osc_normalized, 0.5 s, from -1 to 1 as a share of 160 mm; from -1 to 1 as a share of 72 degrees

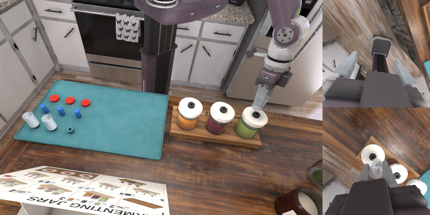R 577 -165 216, 18 0 -98, 4 -100 1, 33. L 385 153 299, 0 0 -100, 0 -100 0, 94. Base. Camera 664 -715 641, -46 45 -76, 63 77 8

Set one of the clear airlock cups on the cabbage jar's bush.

[0.059, 0.067, -0.056, 0.000, 0.003, 0.022, 0.50, 0.000, 0.000, 0.000, 0.000, 0.000, 0.000, -1.00, 0.000, 0.000, 0.000]
